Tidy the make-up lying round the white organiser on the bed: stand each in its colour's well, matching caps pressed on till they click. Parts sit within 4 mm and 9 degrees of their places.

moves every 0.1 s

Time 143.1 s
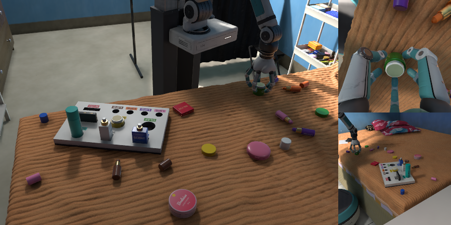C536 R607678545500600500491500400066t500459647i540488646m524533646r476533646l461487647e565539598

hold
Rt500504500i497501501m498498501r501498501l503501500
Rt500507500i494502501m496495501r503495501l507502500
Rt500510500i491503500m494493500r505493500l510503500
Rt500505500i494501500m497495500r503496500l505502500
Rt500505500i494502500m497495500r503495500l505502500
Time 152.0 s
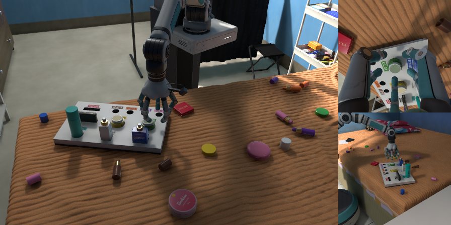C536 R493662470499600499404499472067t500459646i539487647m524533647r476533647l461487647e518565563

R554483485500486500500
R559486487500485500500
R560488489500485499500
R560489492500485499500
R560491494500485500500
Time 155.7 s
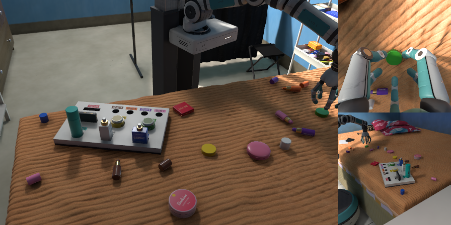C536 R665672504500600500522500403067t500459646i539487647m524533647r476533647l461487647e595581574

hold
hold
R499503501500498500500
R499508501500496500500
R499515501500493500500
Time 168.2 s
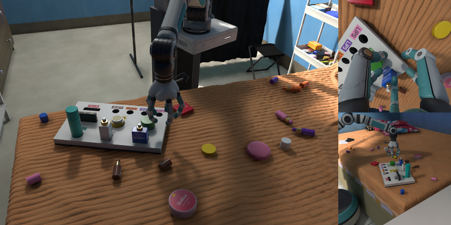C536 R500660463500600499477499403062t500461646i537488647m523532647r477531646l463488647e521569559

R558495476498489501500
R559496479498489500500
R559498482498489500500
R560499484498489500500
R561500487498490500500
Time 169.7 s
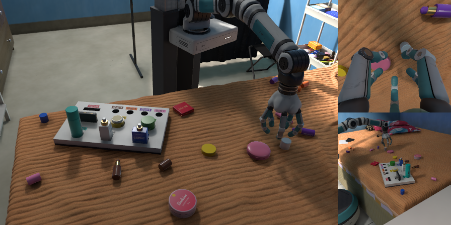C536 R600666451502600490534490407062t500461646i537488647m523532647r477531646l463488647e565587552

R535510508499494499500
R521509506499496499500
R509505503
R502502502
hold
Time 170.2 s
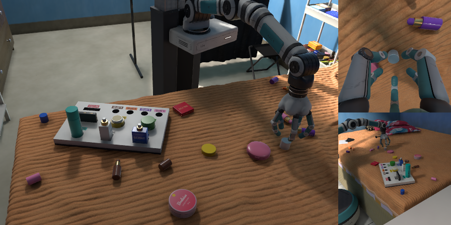C536 R609670453503599490539489409062t500461646i537488647m523532647r477531646l463488647e570590553

hold
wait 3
R498499500
hold
hold
hold
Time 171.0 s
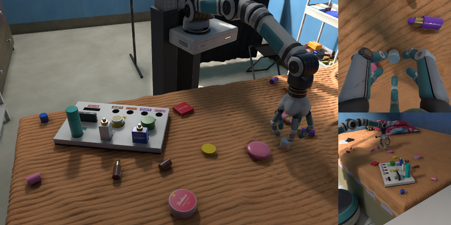C536 R608670453503599490539489409062t500461646i537488647m523532647r477531646l463488647e569590553

R499503501
R499509501
R500516501501501500500
R500520501
R500518500500501500500
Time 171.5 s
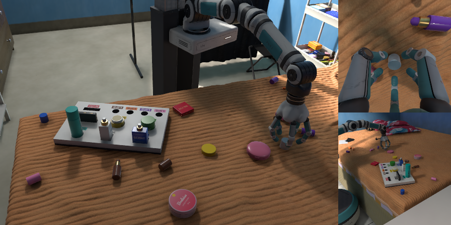C536 R608678453503600491538490408062t500461646i537488647m523532647r477531646l463488647e570593552

R499514500
R499510501
R499507501
R500503501
R500501501
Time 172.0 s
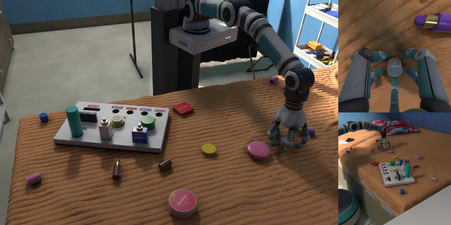C536 R608683453503600490538490408062t500461646i537488647m523532647r477531646l463488647e570596551

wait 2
Rt500503500i497501500m498497500r502498500l503501500
Rt500506500i493502500m496494500r504495500l507502500
Rt500509500i490503500m494492500r506493500l510503500
Rt500511500i489504500m493491500r506491500l511504500
Rt500511500i489504500m493490500r507491500l511504500
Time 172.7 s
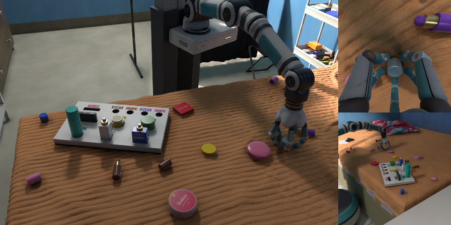C536 R608683453503599490538490408045t500469646i529490647m518525647r482525646l471491647e570596551

Rt500504500i497501499m498498499r502497500l502501499
Rt500508497i487504494m492489494r507490495l513504494
Rt500519490i473509484m483477484r516478485l527509484
Rt500528482i462512472m477468471r523468472l538512471
Rt500528481i463512471m477468470r523469471l539512469
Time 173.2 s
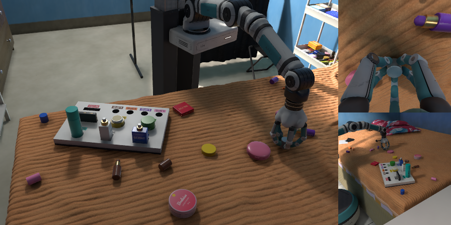C536 R608683453503599490538490408028t500478645i520493645m513517645r487517645l478493645e570596551

R499496501
R499491501m477470471
R499483501t500527482
R499476501m476470471
R500474501
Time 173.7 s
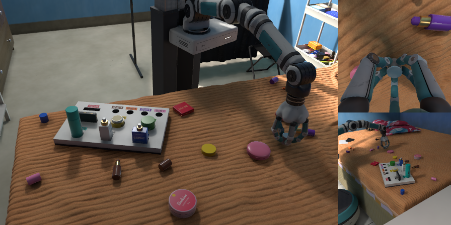C536 R608676453503599490538490408027t500478645i520493644m513517645r487517644l479494645e570593552

R500479501
R500486501
hold
hold
hold
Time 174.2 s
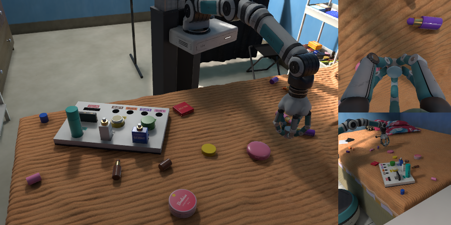C536 R608670453503599490538490408027t500478645i520493644m513517645r487517644l479494645e569590553

R499499500
Rm476470471l539510469 B500499500
B498494500
B494485500
B489473500
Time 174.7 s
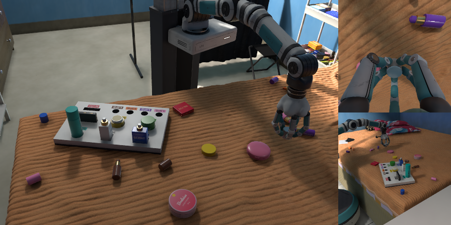C536 R606670452503599490538490408027t500478645i520493644m513517645r487517644l479493645e567591552

B486463500
B483455500
B480449499
B478444499
B478442500
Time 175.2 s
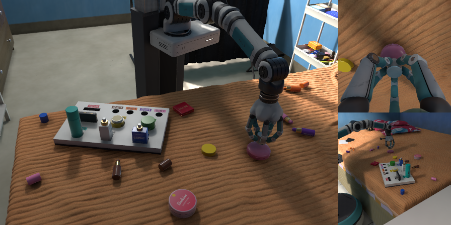C536 R579670444503599490537490408027t500478645i520493644m513517645r487517644l479493645e540591544

B478443500
B479445500
Rm475471471r524471472 B480449499
B483455499
B486463500
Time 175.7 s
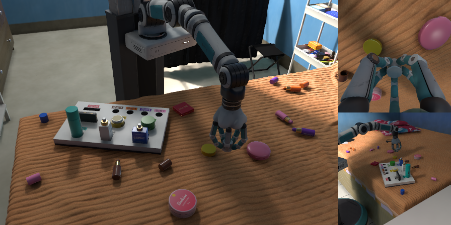C536 R548670435503599490537490408027t500478645i519494644m512517645r487517645l479493645e510591535

B490473500
B494484500
Rl540510468
hold
hold
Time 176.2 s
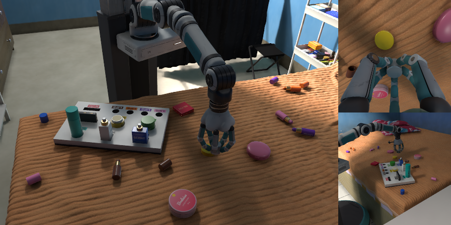C536 R541670433503599490537490408027t500478645i520494644m512517645r487517645l479493645e502591533

hold
hold
hold
hold
R499498501
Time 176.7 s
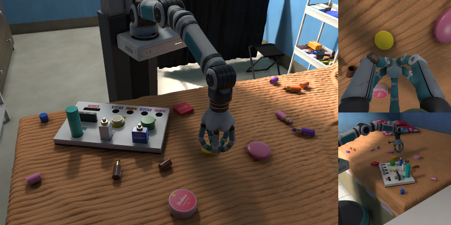C536 R541670433503599490537490408027t500478645i520494644m512517645r487517645l479493645e502591533

R495495500500501500500
R489491499500502500500
R477487498500505500500
R465483497501508500500
R453481497501511500500
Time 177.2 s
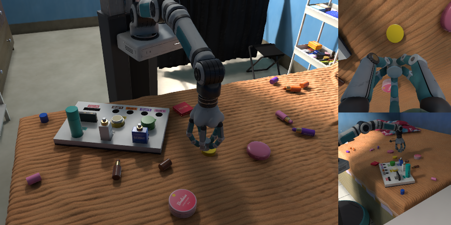C536 R528664432502600491528491405027t500478645i520494644m512517645r487517645l479493645e498586533

R445481499501512500500
R441481502501513500500
R440482504501514500500
R441484507501514500500
R441485510501514500500
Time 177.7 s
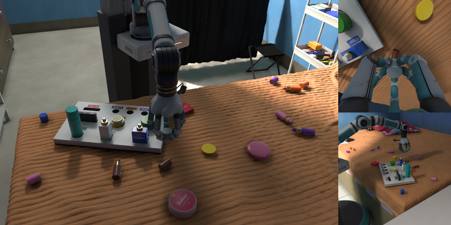C536 R496655434501600492503492400027t500478645i520494644m512517645r487517645l479493645e483572537

R441486514501514500500
R442488517502514500500
R443489521502514500500
R444491524501514500500
R445492527501514500500
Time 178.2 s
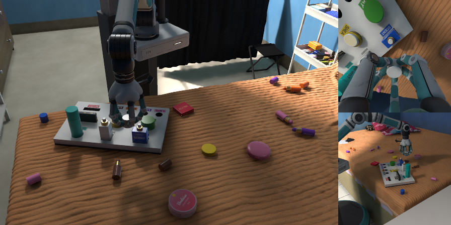C536 R464650444500600494476494403027t500478645i520494644m512517645r487517645l479493645e470559545

R448494528501514500500
R455498527501513500500
R465501524501511500500
R477504518501507501500
R488506511501503501500t499526483i464511472m474471471r525471472l540510467
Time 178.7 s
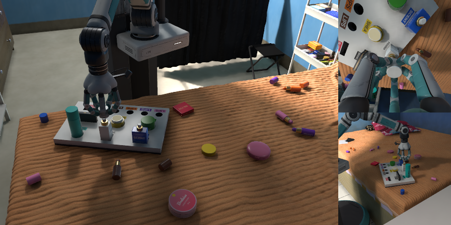C536 R445650456499600496458496409027t500478645i520494644m512517645r487517645l479493645e462552553

hold
R499500501
hold
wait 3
R501499502
hold
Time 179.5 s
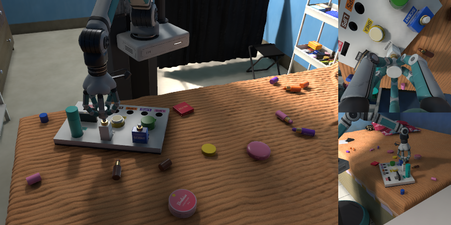C536 R444651457499600497458496409027t500478645i519494644m512517645r487517645l479493645e461552553

R501498501
hold
hold
R500503502499501499500
R499507502
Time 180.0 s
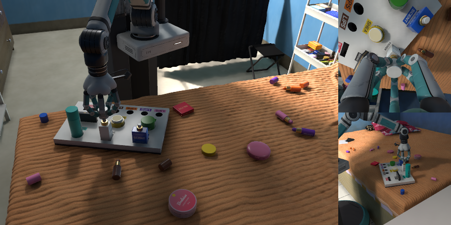C536 R444652457499600496457496410027t500478645i519494644m512517645r487517645l479493645e461552553

R499509502499500499500
R500511501
R500511501
R500510501
R500508501
